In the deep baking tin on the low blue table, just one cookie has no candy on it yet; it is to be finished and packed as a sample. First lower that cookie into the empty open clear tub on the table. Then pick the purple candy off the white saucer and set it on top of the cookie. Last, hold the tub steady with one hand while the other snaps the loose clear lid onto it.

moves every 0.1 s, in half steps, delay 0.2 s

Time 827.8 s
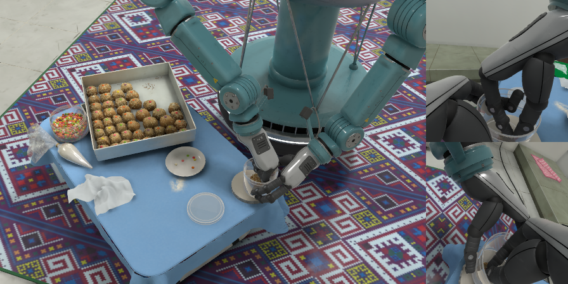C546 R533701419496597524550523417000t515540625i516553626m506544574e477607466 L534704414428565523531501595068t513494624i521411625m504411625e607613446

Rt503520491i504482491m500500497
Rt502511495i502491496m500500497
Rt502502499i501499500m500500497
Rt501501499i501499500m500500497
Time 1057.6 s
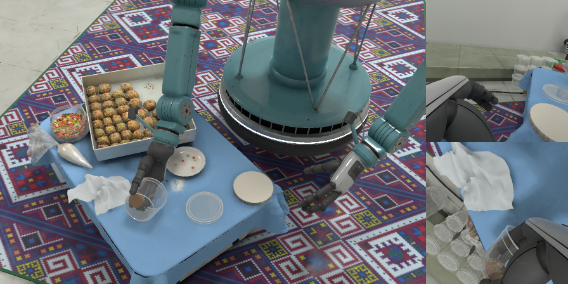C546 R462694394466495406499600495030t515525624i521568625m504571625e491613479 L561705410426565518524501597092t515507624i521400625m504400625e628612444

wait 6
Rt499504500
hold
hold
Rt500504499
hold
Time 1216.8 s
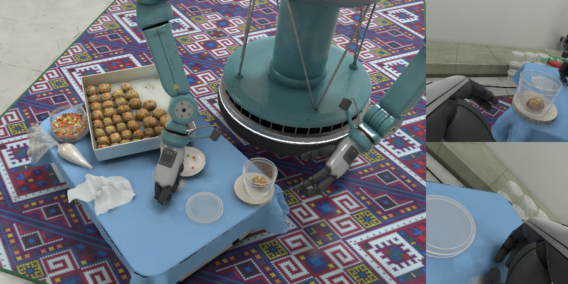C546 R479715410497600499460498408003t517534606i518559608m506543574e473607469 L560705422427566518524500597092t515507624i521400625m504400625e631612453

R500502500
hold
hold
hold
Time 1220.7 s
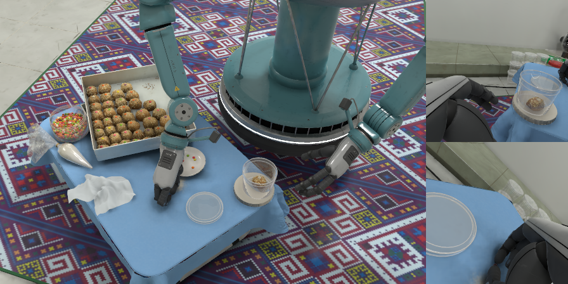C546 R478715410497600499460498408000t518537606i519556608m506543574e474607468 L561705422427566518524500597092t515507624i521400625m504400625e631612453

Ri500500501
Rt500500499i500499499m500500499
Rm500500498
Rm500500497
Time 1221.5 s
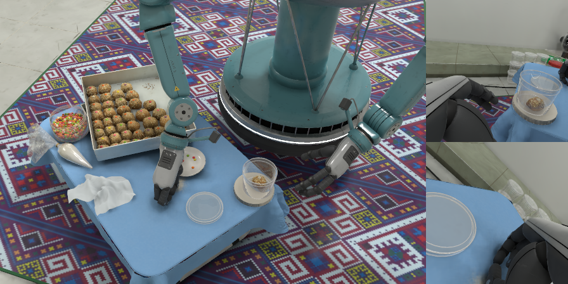C546 R478715410497600499460498408000t518539606i519555607m507543571e474607468 L560705422427566518524500597092t515507624i521400625m504400625e631612453

hold
hold
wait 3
R500502503500498500500
hold
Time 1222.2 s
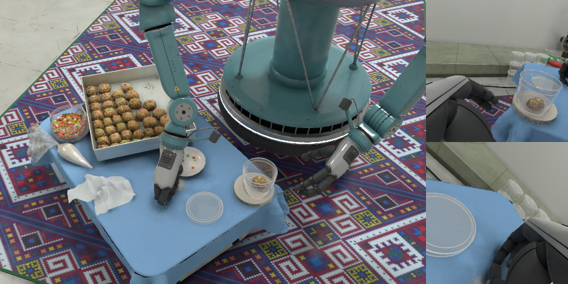C546 R478715409497600499460498408000t518538606i519554608m507543569e474607468 L560705422427566518524500597092t515507624i521400625m504400625e631612453

R498500501
R500498500e495496494
R500496500
R500494500t500501500
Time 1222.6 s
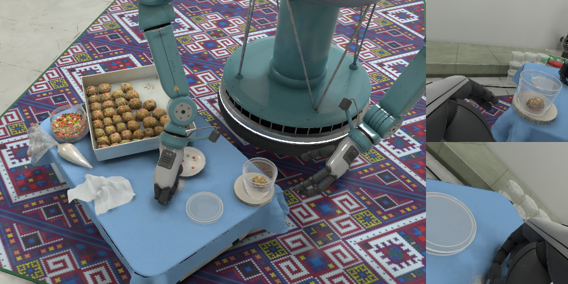C546 R478715410497600499461498408000t518539606i519553607m507543569e473607468 L560705422427566518524500597092t515507624i521400625m504400625e631612453

Ri500499500
hold
R500500500t500501499
R500498500i500499499
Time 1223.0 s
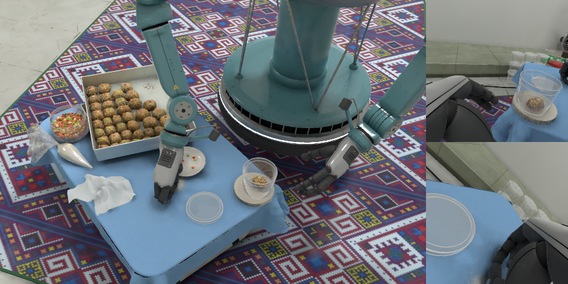C546 R478714410497600499461498408000t518540606i519553608m507543569e472606468 L560705422427566518524500597092t515507624i521400625m504400625e631612453

R500494500
R500490500t500501500
R500488500
R500492500i500499500
hold
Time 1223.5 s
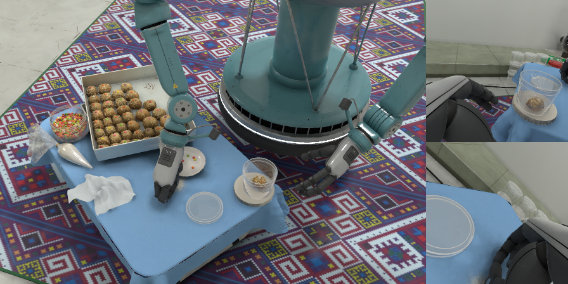C546 R478713410497600499461498408000t518540606i519553607m507543569e470605469 L560705422427566518524500597092t515507624i521400625m504400625e631612453

hold
R498498501
R497498500t500500499i500500499m500500501
R496498498498502501500t500497500i500503500m500500502
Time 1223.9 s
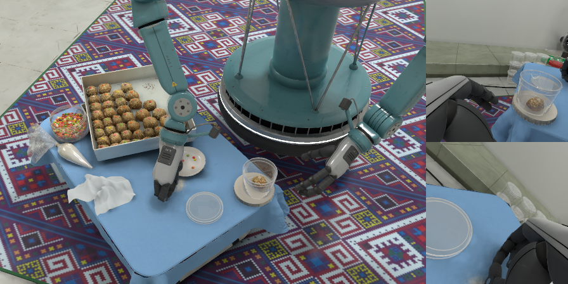C546 R478712410497600499461498408000t518540606i519553608m507543569e469605469 L560705422427566518524500597092t515507624i521400625m504400625e631612453

R496496498t499495500i499506500
Rt500495501i499506501m500500502
R497498500501500502500m500500502
Rm500500502
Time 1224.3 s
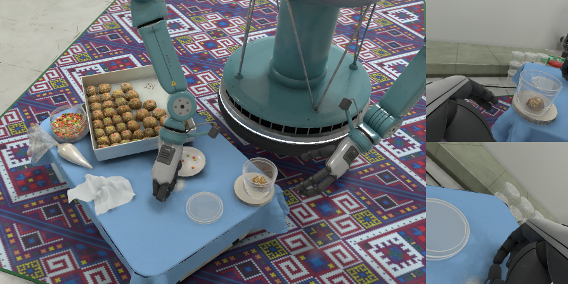C546 R477712410496600498460497408000t517536606i518558608m507543571e468605470 L560705422427566518524500597092t515507624i521400625m504400625e631612453

Rt500499500m500500502
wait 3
R498494501
R498488501
R496478501
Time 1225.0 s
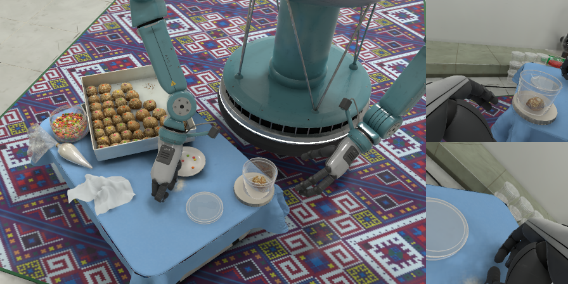C546 R477711410496600499460497408002t518534606i518560608m507543574e468605470 L560705422427566518524500597092t515507624i521400625m504400625e631612453

R494472502499500498500
R491466501
R487464502
R482466503502502499500
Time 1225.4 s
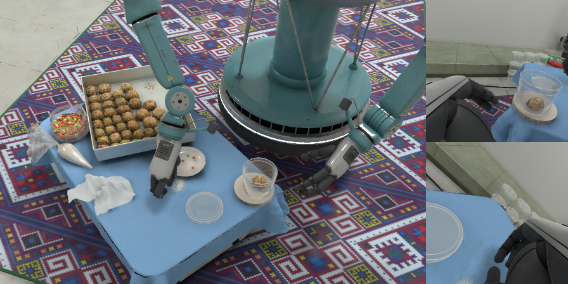C546 R476706410496600498460497408002t518534606i518560608m507543574e461602472 L560705422427566518524500597092t515507624i521400625m504400625e631612453

R479470505502506496500
R476476508502508496500e469480505
R473482507500508497500e474480504
R475486506500506497500
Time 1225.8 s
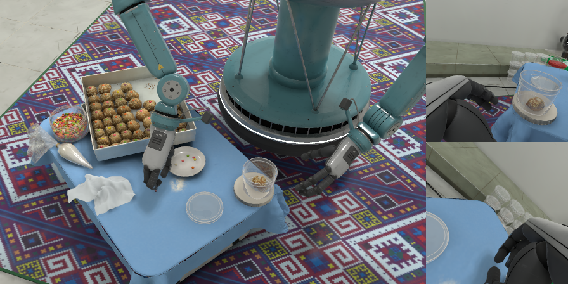C546 R473699411498600499458498409002t518534606i518560608m507543574e454598474 L560705422427566518524500597092t515507624i521400625m504400625e631612453

R478490507500506497500
R484492505
R490496503502502499500
R494498502
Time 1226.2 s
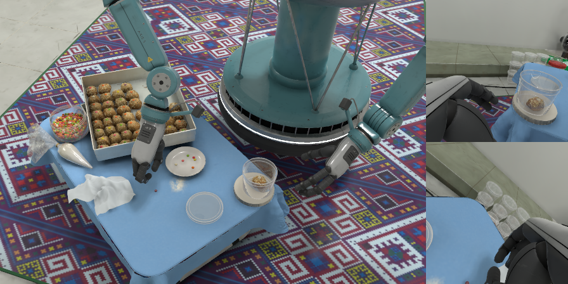C546 R468697412500600499454499411002t518534606i518560608m507543574e450595475 L560705422427566518524500597092t515507624i521400625m504400625e631612453

hold
hold
hold
R502502499
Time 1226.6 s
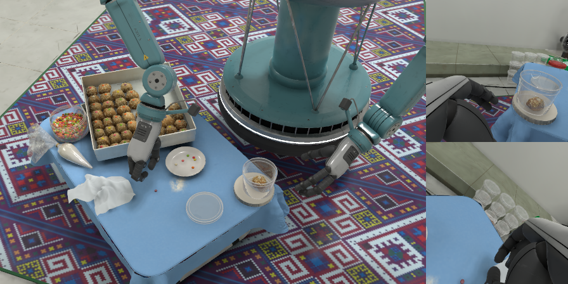C546 R467696413500600500453500412002t518534606i518560608m507543574e450595476 L560705422427566518524500597092t515507624i521400625m504400625e631612453

R503504500
R503508500498498501500
R504512502498496501500
R504516502500494503500
R504518502500494503500
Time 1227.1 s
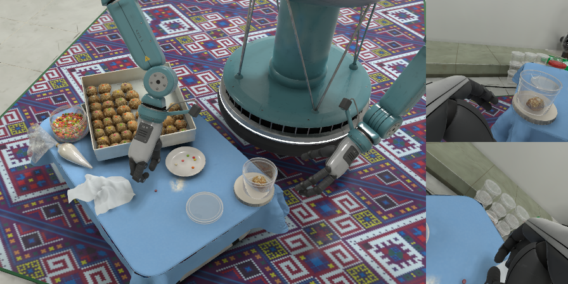C546 R467698413500600499455499411002t518534606i518560608m507543574e451596475 L560705422427566518524500597092t515507624i521400625m504400625e631612453

R505520504500494503500
R505522504500494503500
R503526500500494503500
R504528499498496501500
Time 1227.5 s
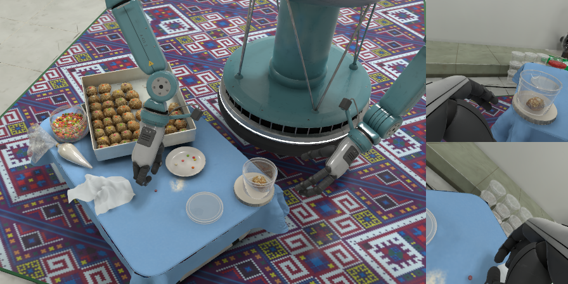C546 R468702413498600499459498409002t518534606i518560608m507543574e454598475 L560705422427566518524500597092t515507624i521400625m504400625e631612453

R501528502498498501500
R501526502
R500524500
R499522498
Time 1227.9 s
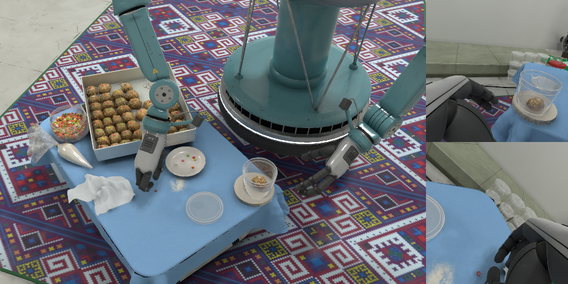C546 R469708413497600498461497408002t518534606i518560608m507543574e460602474 L560705422427566518524500597092t515507624i521400625m504400625e631612453

R500516500
R500510500
hold
hold
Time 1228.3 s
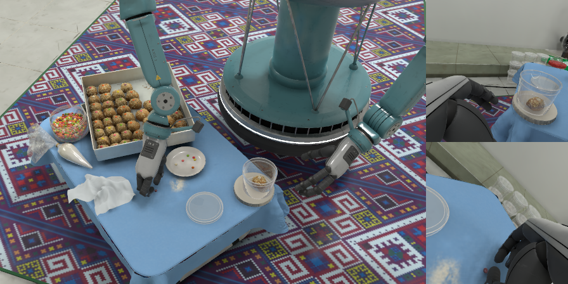C546 R469711413497600498460497408002t518534606i518560608m507543574e464604473 L560705422427566518524500597092t515507624i521400625m504400625e631612453

hold
R502504499
R504508499501500502500
R504510499
R502512499
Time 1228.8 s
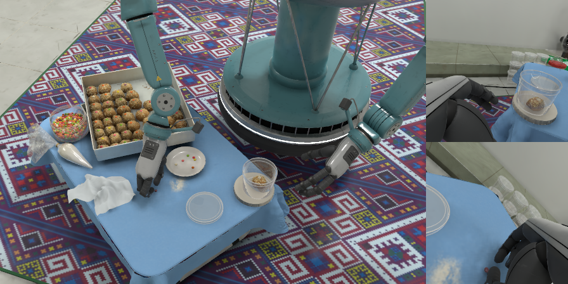C546 R469712413497600498460497408002t518534606i518560608m507543574e465604473 L560705422427566518524500597092t515507624i521400625m504400625e631612453

R500510500
R502508499
hold
R500504500
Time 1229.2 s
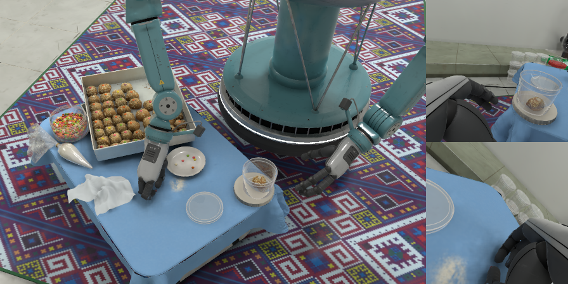C546 R469714413496600499461497408002t518534606i518560608m507543574e468605472 L560705422427566518524500597092t515507624i521400625m504400625e631612453

hold
hold
hold
R502502499
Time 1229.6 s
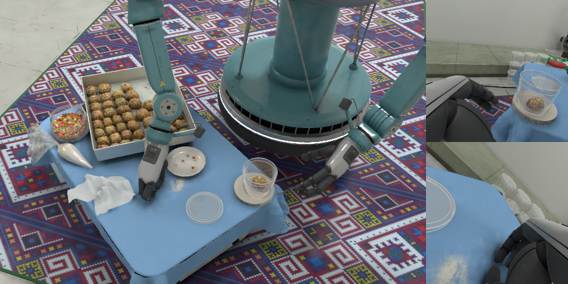C546 R469715413496600499460497408002t518534606i518560608m507543574e469606471 L560705422427566518524500597092t515507624i521400625m504400625e631612453

R502504499
hold
hold
hold
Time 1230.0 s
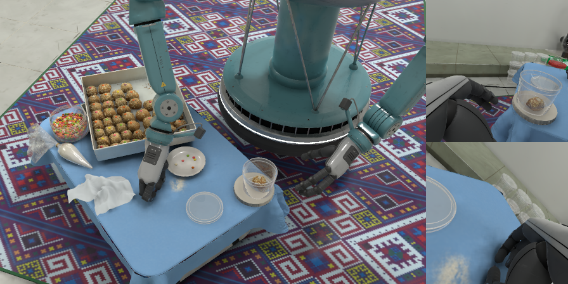C546 R469715413496600499460497408002t518534606i518559608m507543574e470606471 L560705422427566518524500597092t515507624i521400625m504400625e631612453

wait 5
R500498500
R498498501
hold
hold
hold
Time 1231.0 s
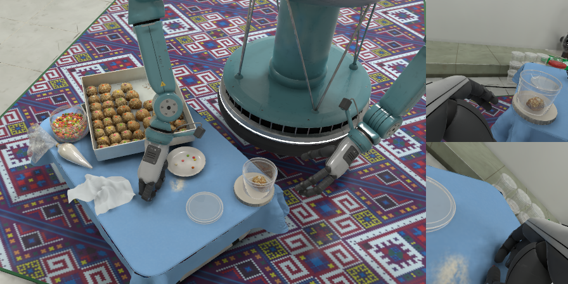C546 R469715413496600499460497408002t518534606i518560608m507543574e469606471 L560705422427566518524500597092t515507624i521400625m504400625e631612453

R500502500
hold
R500502500
hold
hold
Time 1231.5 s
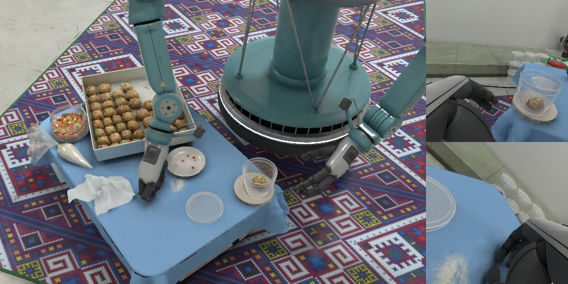C546 R469715413496600499461497408002t518534606i518559608m507543574e469606471 L560705422427566518524500597092t515507624i521400625m504400625e631612453

R500502500
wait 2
R500500500
R500498500
hold
R502498499
R502500499
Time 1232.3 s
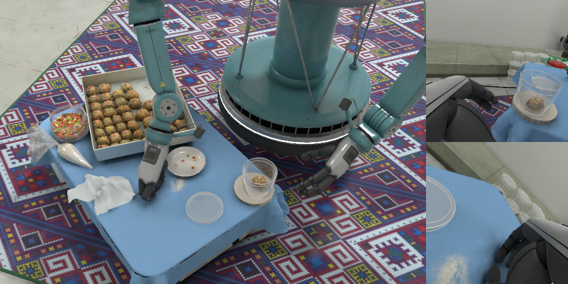C546 R469715413496600499460497408002t518534606i518560608m507543574e469606471 L560705422427566518524500597092t515507624i521400625m504400625e631612453

hold
R500502500
R500502500
hold
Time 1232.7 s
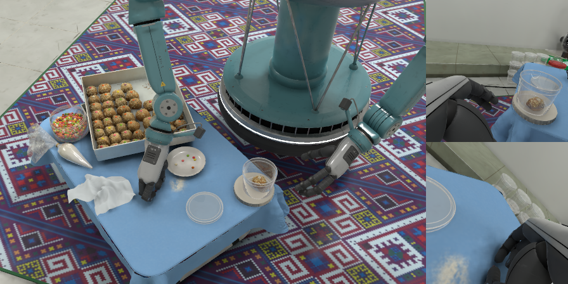C546 R469715413496600499461497408002t518534606i518560608m507543574e469606471 L560705422427566518524500597092t515507624i521400625m504400625e631612453

hold
hold
hold
R500502500
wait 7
Rt500505500i501495500
hold
hold
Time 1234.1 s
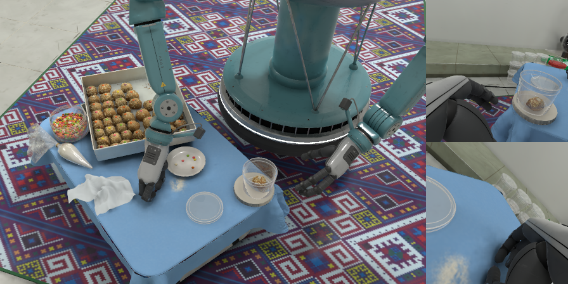C546 R469715413496600499460497408002t518534606i518559608m507543574e470606471 L560705422427566518524500597092t515507624i521400625m504400625e631612453

Ri500495500
Ri500498500
Rt500498499i500499499
Rm500500498
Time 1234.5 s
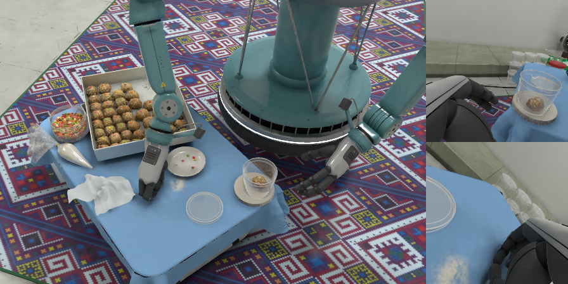C546 R469715413496600499460497408000t518538607i519555608m507543574e470606471 L560705422427566518524500597092t515507624i521400625m504400625e631612453

Rt500501499i500497499m500500497
hold
Rm500500498
Rm500500498
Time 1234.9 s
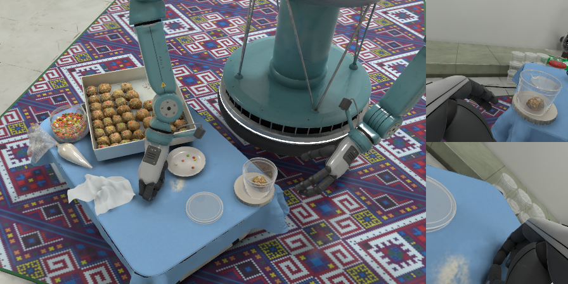C546 R469715413496600499461497408000t518537606i519554607m507543572e470606471 L560705422427566518524500597092t515507624i521400625m504400625e631612453

hold
hold
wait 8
R501500502
R501498502
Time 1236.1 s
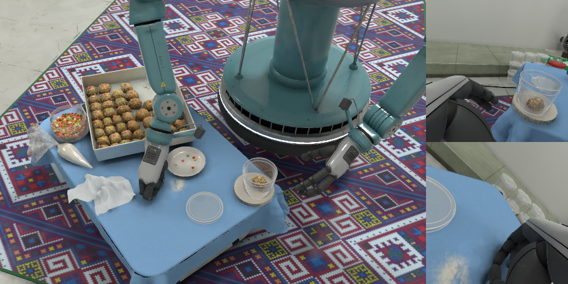C546 R469715413496600499460497408000t518537606i519553608m507543569e470606471 L560705422427566518524500597092t515507624i521400625m504400625e631612453

R500496500
R499494498
R499494498e488494497
R500494500e486494498
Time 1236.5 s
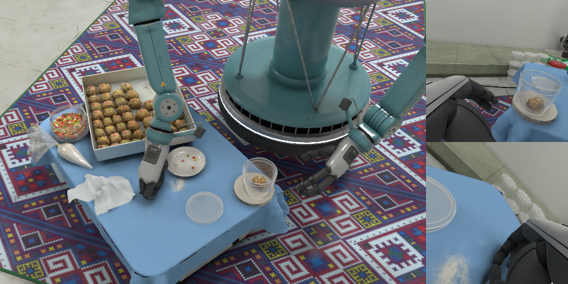C546 R469715413496600499460497408000t518537606i519553608m507543569e468605472 L560705422427566518524500597092t515507624i521400625m504400625e631612453

R500494500e488494501
R498494501e492496503
R500496500e496496501
hold
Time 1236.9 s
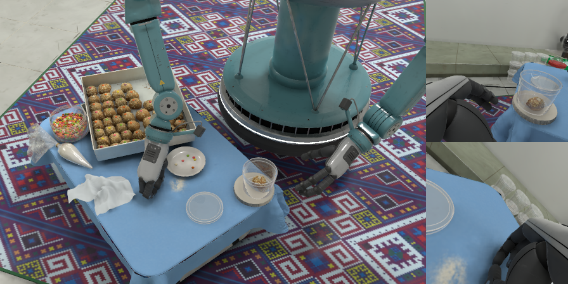C546 R469713413496600499461497408000t518537606i519553608m507543569e466604472 L561705422427566518524500597092t515507624i521400625m504400625e631612453

hold
hold
R503498500
R504496499
R507494500
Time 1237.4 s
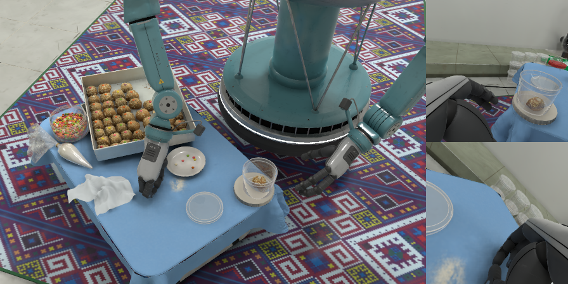C546 R469713413496600499461497408000t518537606i519553608m507543569e466604472 L560705422427566518524500597092t515507624i521400625m504400625e631612453

R510490500500498500500
R514486499
R517484500499500498500
R523484501
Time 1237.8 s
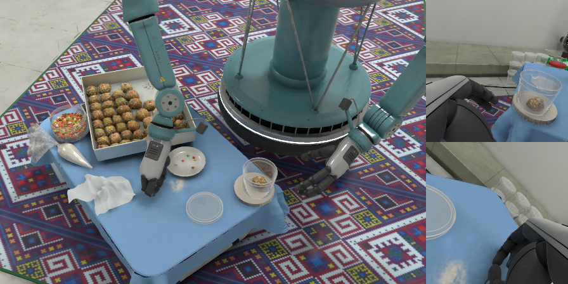C546 R471711413496600499461497408000t518537606i519553608m507543569e464603472 L560705422427566518524500597092t515507624i521400625m504400625e631612453

R526484501
R530486500
R533488501
R538490502
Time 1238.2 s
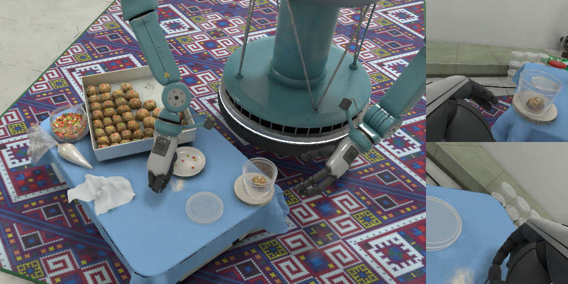C546 R477707413497600498461497408000t518537606i519553608m507543569e462603473 L560705422427566518524500597092t515507624i521400625m504400625e631612453

R542494504
R545498504
R546500506e520508493
R549502506
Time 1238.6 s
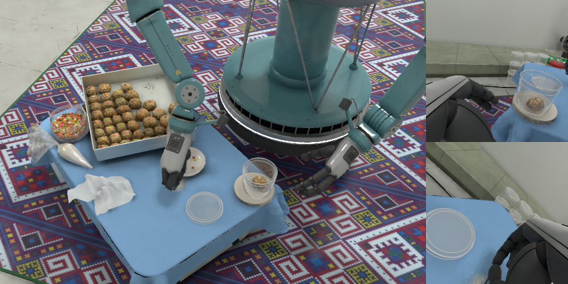C546 R485706414497600498461497408000t518537606i519553608m507543569e465604474 L560705422427566518524500597092t515507624i521400625m504400625e631612453

R548504507
R546506509
R544506510
R544506510
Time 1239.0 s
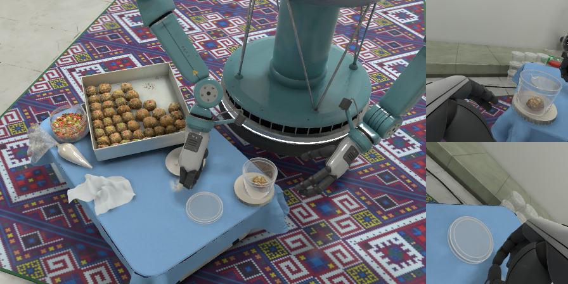C546 R495707415497600498461497408000t518537606i519553608m507543569e470606473 L560705422427566518524500597092t515507624i521400625m504400625e631612453

R543506511
R540508510
R537508513
R533506511
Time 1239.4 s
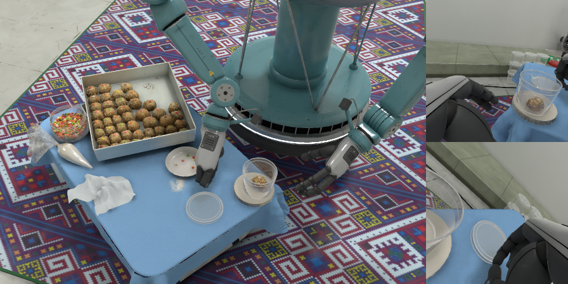C546 R505708417497600498461497408000t518537606i519553608m507543569e476609474 L560705422427566518524500597092t515507624i521400625m504400625e631612453

R533504511e519504496
R527504510
R523504508
R519504509
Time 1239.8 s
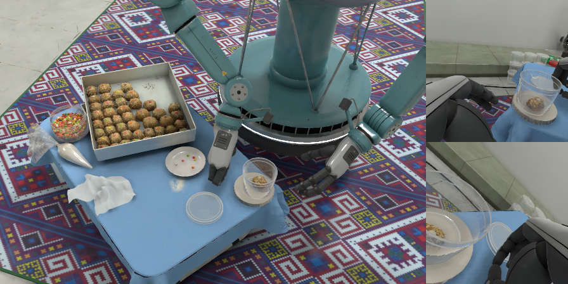C546 R511709420497600498461497408000t518537606i519553608m507543569e480610473 L560705422427566518524500597092t515507624i521400625m504400625e631612453

R516504505
R512502503
R507500502
R503500500
